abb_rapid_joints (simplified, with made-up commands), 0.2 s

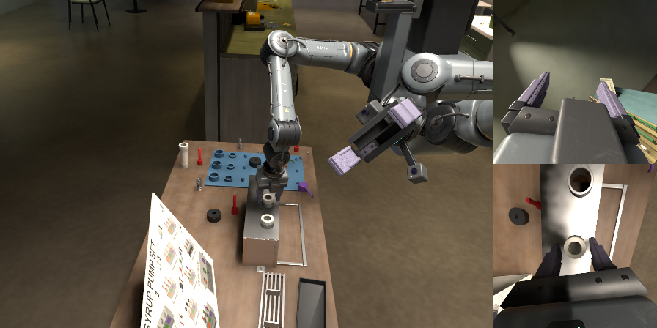R joints 103 -3 -127 98 -66 10 94, 408 -50 930, 1 -26 -97, -100 -5 0, 53. L joints 20 129 -5 130 -65 -63 116, 434 585 1490, 64 74 22, 55 -25 -80, 94. Torso joints 478. Base. Camera 671 1030 1748, -14 -84 -53, -99 15 3
T_ROB_R: MoveAbsJ [103.1,-3.0,-127.1,98.0,-66.2,9.7,94.4], v10, fine, tool0;
T_ROB_R: g_MoveTo 53.3;
T_ROB_L: MoveAbsJ [20.0,129.3,-4.9,129.7,-65.1,-62.6,115.5], v10, fine, tool0;
T_ROB_L: g_MoveTo 94.0;
Set_torso [477.7];
Set_base [0.0,0.0,0.0];

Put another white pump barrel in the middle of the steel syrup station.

Set_base [0.0,-0.1,0.0];
